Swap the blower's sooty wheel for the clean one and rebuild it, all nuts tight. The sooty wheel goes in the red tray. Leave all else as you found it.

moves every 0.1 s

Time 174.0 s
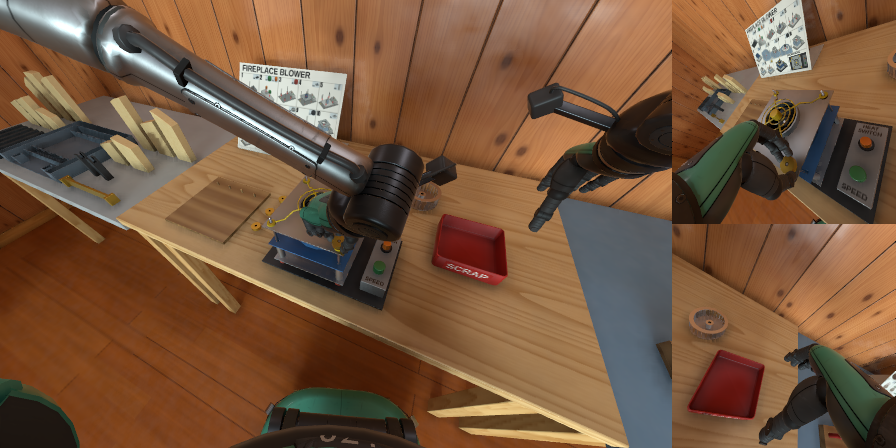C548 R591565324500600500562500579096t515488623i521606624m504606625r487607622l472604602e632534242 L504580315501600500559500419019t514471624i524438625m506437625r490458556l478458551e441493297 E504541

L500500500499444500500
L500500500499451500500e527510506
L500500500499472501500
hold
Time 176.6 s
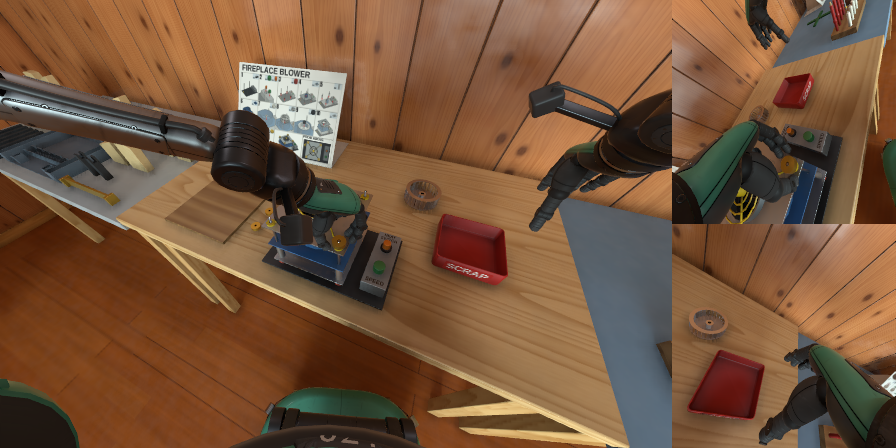C548 R591565324500600500562500579096t515488623i521606624m504606625r487607622l472604602e632534242 L504579315499600501408499461033t515477625i523430625m506430625r490460566l479461559e406500285 E504541

L499500501499533499500
L499500501499536500500
L500500501500539500500
L501501500500543500500
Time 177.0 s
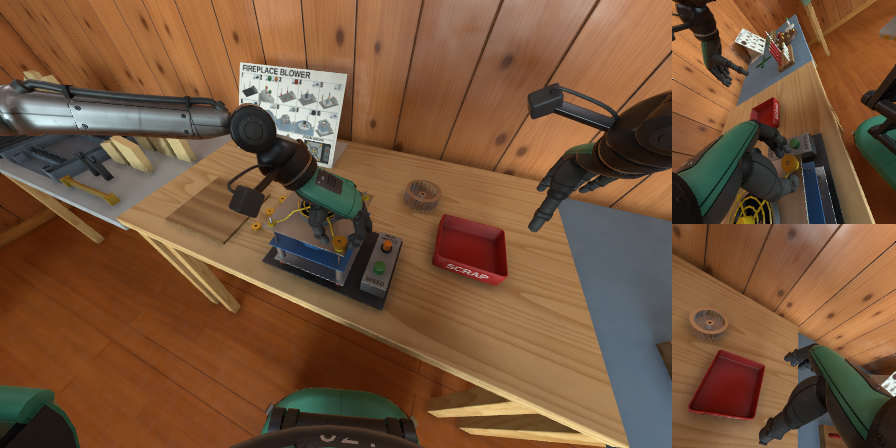C548 R591565324500600500562500579096t515488623i521606624m504606625r487607622l472604602e632534242 L504579315499600500400499507033t515477625i523430625m507430625r490460566l479461559e404513290 E504541

L501501500500549501500e522521522
L500500500500553501500
L501500500500555501500e539510524
L501500500500555501500
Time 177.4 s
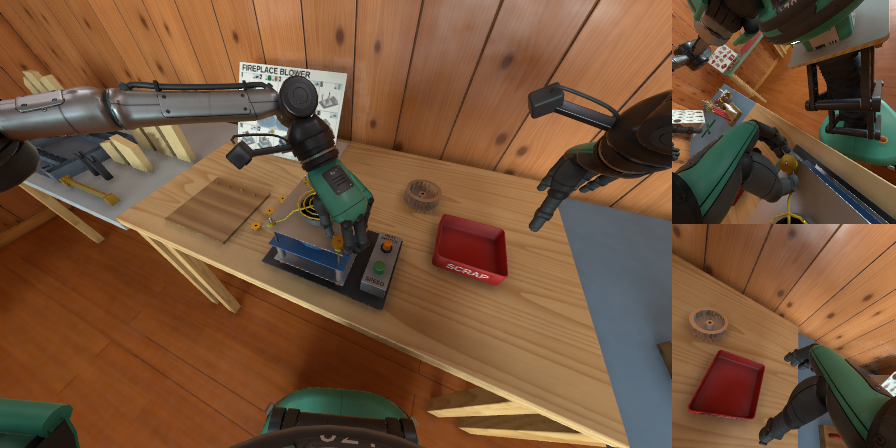C548 R591565324500600500562500579096t515488623i521606624m504606625r487607622l472604602e632534242 L504579315500600501441500581033t515477625i523430625m507430625r490460566l479461559e417521300 E504541

L501500499500555501500e547503519
L500501499500555502500
L500500500501555502500e546499511
L500500500501548502500
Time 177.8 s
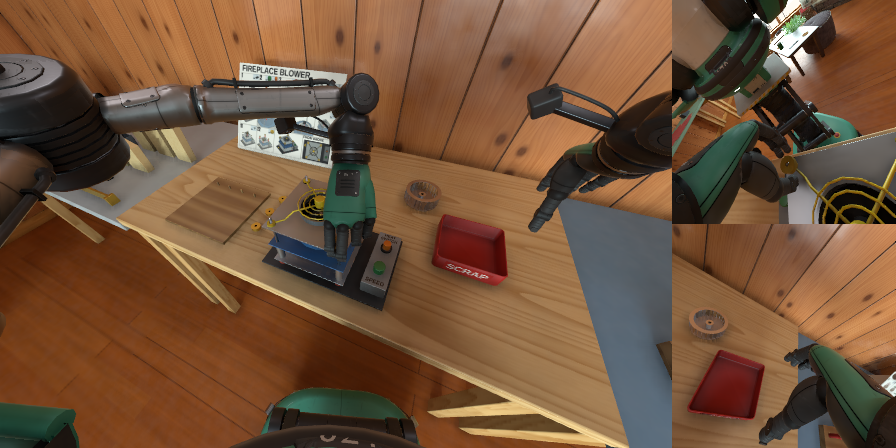C548 R591565324500600500562500579096t515488623i521606624m504606625r487607622l472604602e632534242 L504580315501600499518500598033t515477625i523430625m507430625r490460566l479461559e435523306 E504541

L500500500501528502500
hold
hold
hold
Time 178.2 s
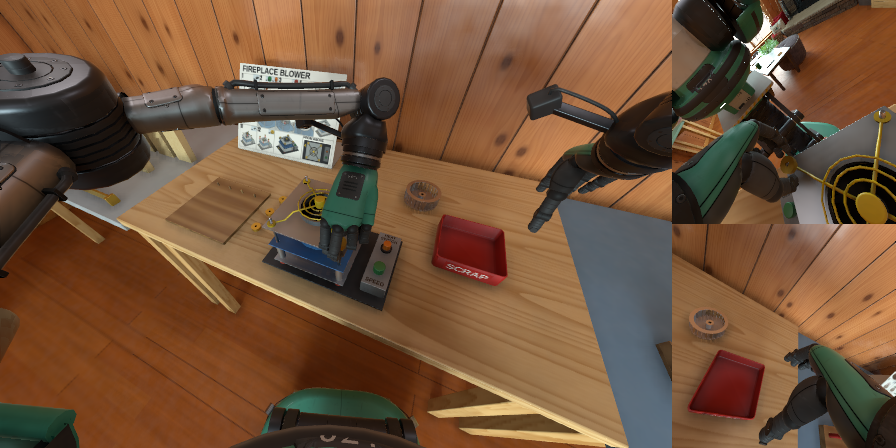C548 R591565324500600500562500579096t515488623i521606624m504606625r487607622l472604602e632534242 L505580315500600500533500594033t515477625i523430625m507430625r490460566l479461559e441523307 E504541

hold
Lt500498500i500501500m500501500
Lt500494500i500505500m500505500
hold
Lt500495500i500505500m500505500
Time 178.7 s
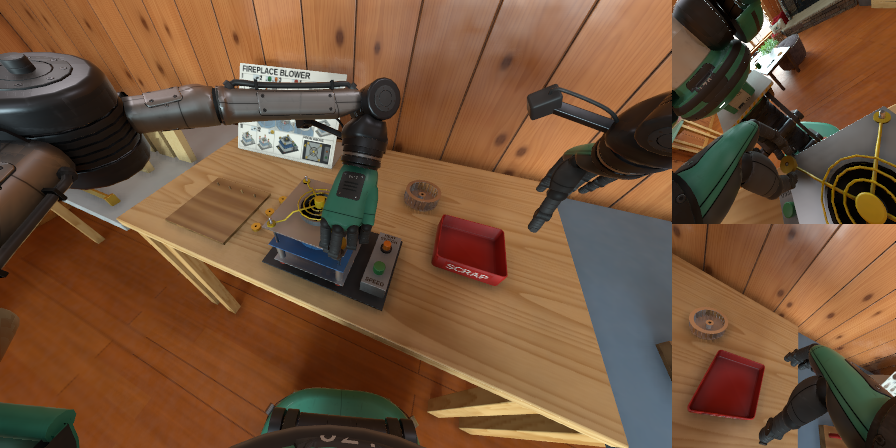C548 R591565324500600500562500579096t515488623i521606624m504606625r487607622l472604602e632534242 L504580315500600500533500594024t515473625i523434625m507434625r490460566l479461559e441523307 E504541

L500500500500499500500t499500500i500505500m500505500
L500499500500496500500i500505500m500505500
L499499500500490500500t500499500i500501500m499500500e493498499
L500500500500482499500t501491498i500502499m499502499r500500499
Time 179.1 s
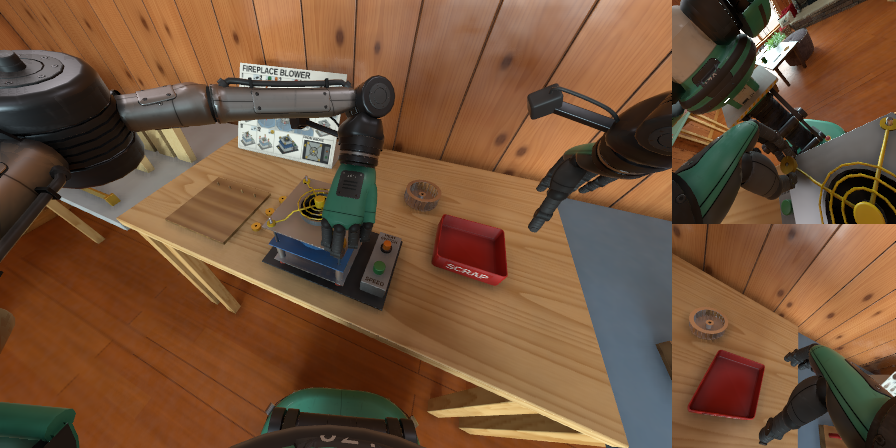C548 R591565324500600500562500579096t515488623i521606624m504606625r487607622l472604602e632534242 L504579315499600500523500597022t515473625i524437626m506436626r490460566l479461559e440522307 E504541

L500500501500467499500t501485496i499505498m499506497r500500497l500500498e476500496
L500500501500453499500t502482494i499508497m500509496l501500497
L499499500500447499500t501484495r500500497e455499487
L499499500500445499500i499509497r500500497l501499497e454495483
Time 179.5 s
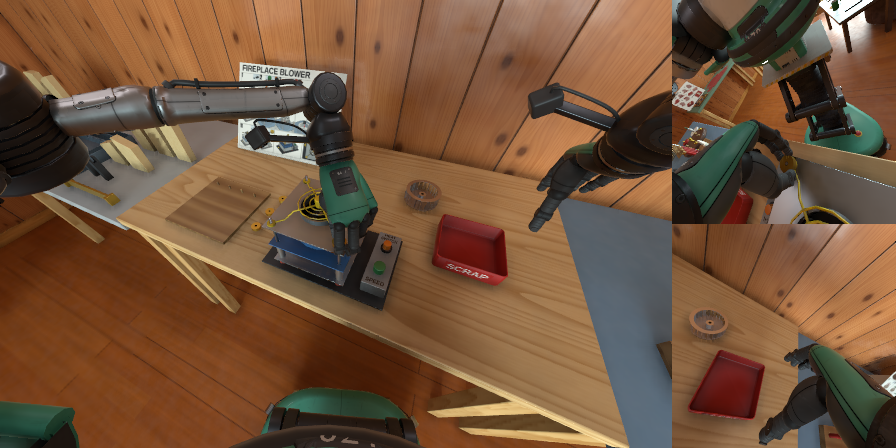C548 R591565324500600500562500579096t515488623i521606624m504606625r487607622l472604602e632534242 L504580315499600500455499590018t515470624i524437625m506436625r490460563l479461557e426522304 E504541

L500499501500445499500
L500499501500445498500r500500497l500500498e457491476
L499499501500445498500r500499497l500500498
Re500499500 L499498501500447499500e471477474
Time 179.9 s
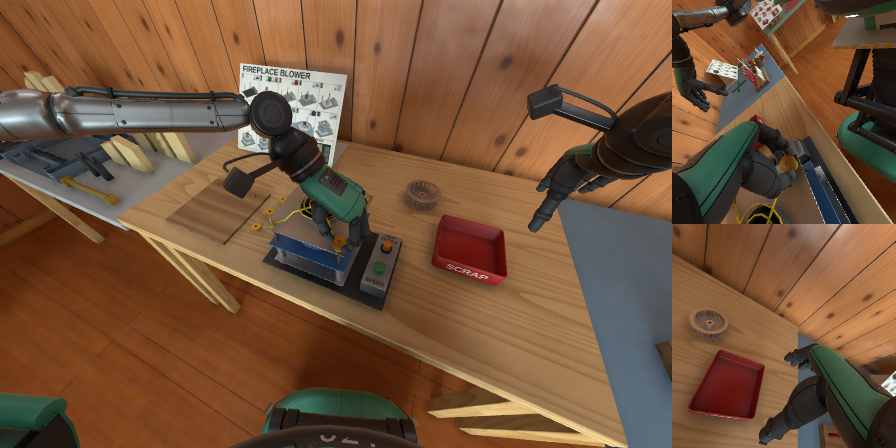C548 R591565325500600500562500579096t515488623i521606624m504606625r487607622l472604602e632534242 L504580315499600500404499528018t515469624i525437625m506436625r490459559l479461554e408518295 E504541

L500498501500453499500t502486496r500499497l500499498
L500498501501460499500e494466482
L500498501501463499500
L500498500500466499500r500499499l500499499
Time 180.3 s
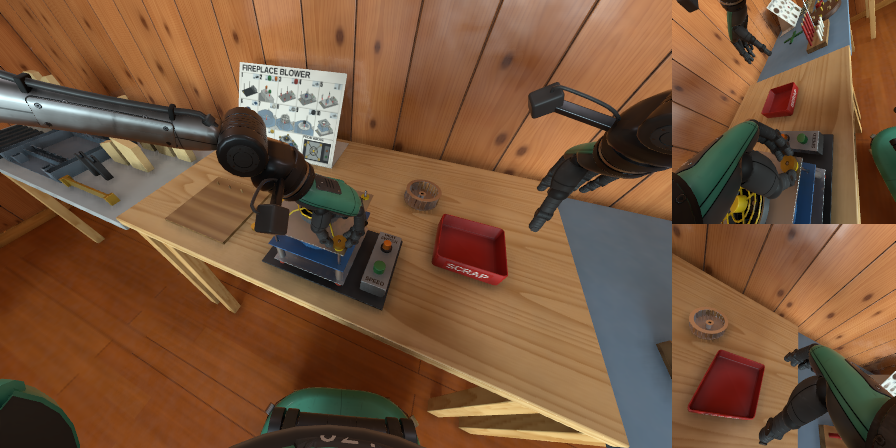C548 R591565324500600500562500579096t515488623i521606624m504606625r487607622l472604602e632533242 L504580315499600500403499475018t516470624i525437625m506436625r490459557l479460552e405504287 E504541

L500499500500468499500e505483495
L500499500500468500500e502499502
L500499500500465500500
L500499500500459500500
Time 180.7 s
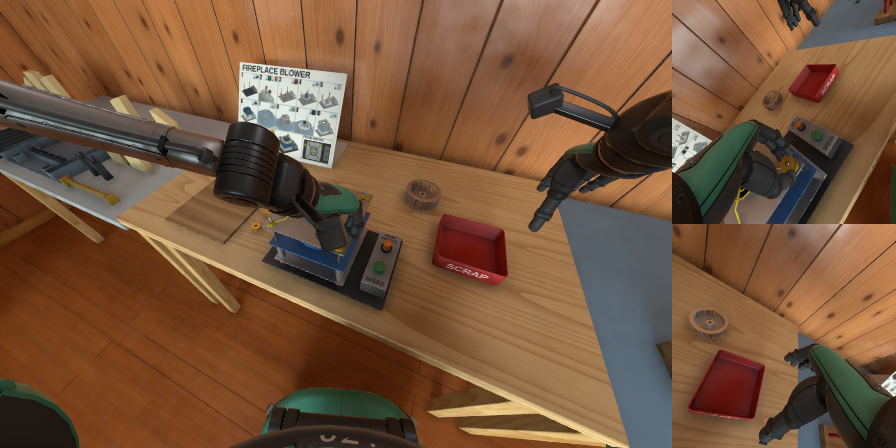C548 R591565324500600500562500579096t515488623i521606624m504606625r487607622l472604602e632533242 L504580315500600499426499432018t515470624i525437625m506436625r490458556l478459551e408500286 E504541

L500499500500455499500
L500499500500450499500e541487517
L500499500500447500500
L501499501500445500500e557489517
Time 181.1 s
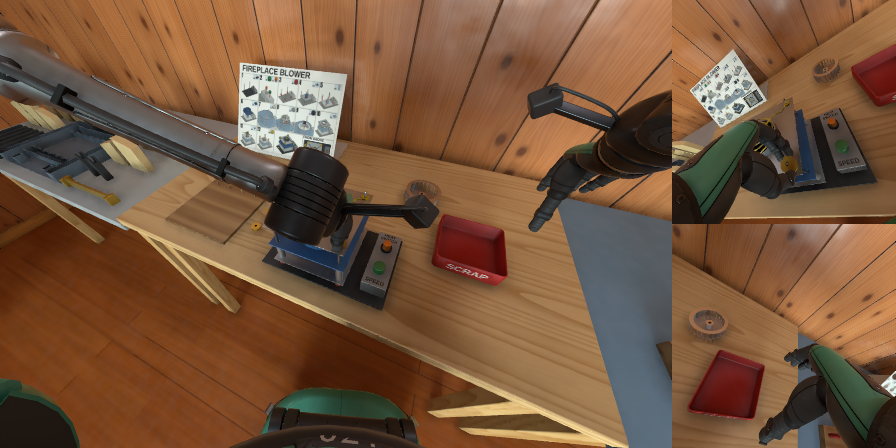C548 R591565324500600500562500579096t515488623i521606624m504606625r487607622l472604602e632533242 L504580315500600500500500400018t515470624i525438625m506437625r490458556l478459551e423496294 E504541

L501500501500445500500
L500500500500445500500t503484495r499499499l500499500e550500511
L500500500499444500500
L500500500499444500500e538508507
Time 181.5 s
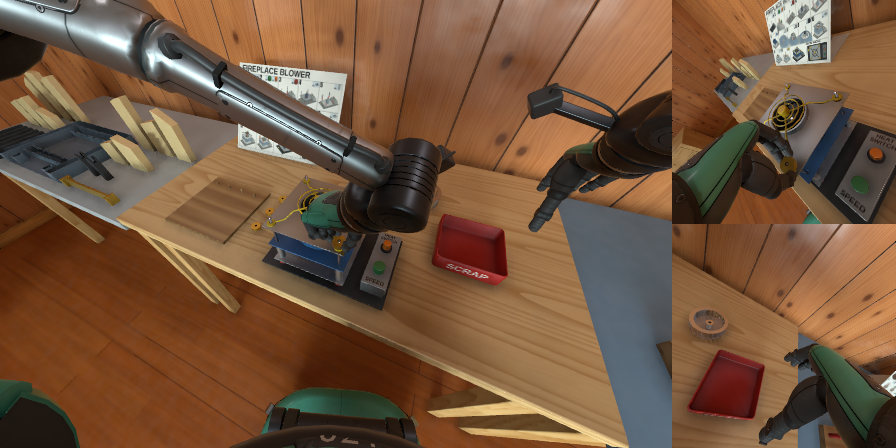C548 R591565324500600500562500579096t515488623i521606624m504606625r487607622l472604602e632533242 L504579315500600500574500432018t514470624i525438625m506437625r490457556l478458551e444496299 E504541

L500500500499450500500
L500500500499470500500
hold
Lt504487496i498506498m500506498
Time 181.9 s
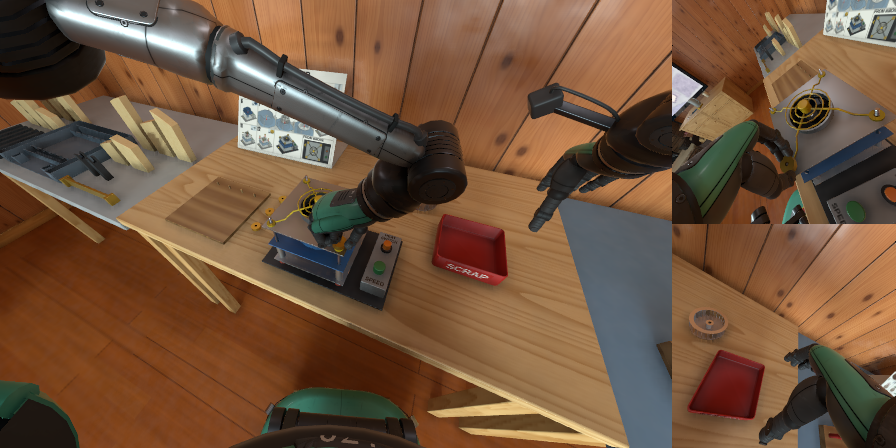C548 R591565324500600500562500579096t515488623i521606624m504606625r487607622l472604602e632533242 L504579315499600500593501463018t514470624i525438625m506437625r489457556l478458551e452499301 E504541

Lt504485496i497507498m500507498
Lt502491498i498504499m500504499
Lt500497499i500502499m500501499
Lt499500500i501500500m500500499
L500500500500501500500t499501500i501499500m500499500
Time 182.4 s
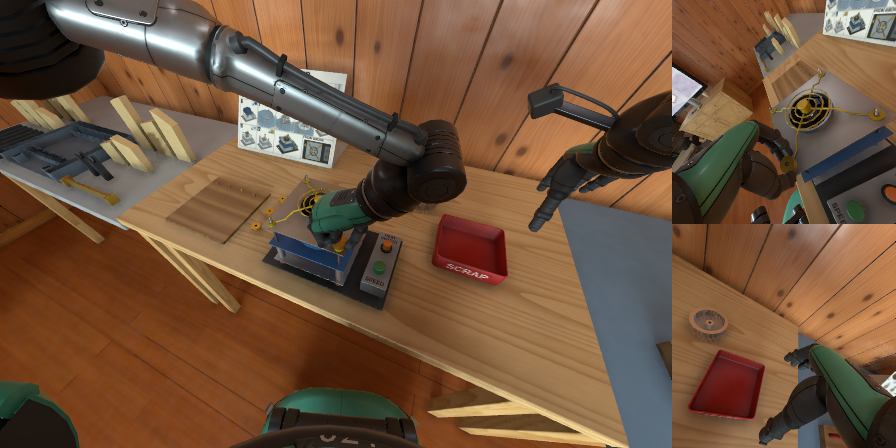C548 R591565324500600500562500579096t515488623i521606624m504606625r487607622l472604602e632533242 L504579315500600500593500463020t514472624i525437625m506436625r489457556l478458551e452499301 E504541

L500500500500503500500t500502500i500498500m500498500
L500500500500510500500t500502500i500498500m500498500
L500500499500519500500t500505500i500495500m500495500r500501502l500501501
L499499499501535500500i500495500m500495500r500502504l501502503
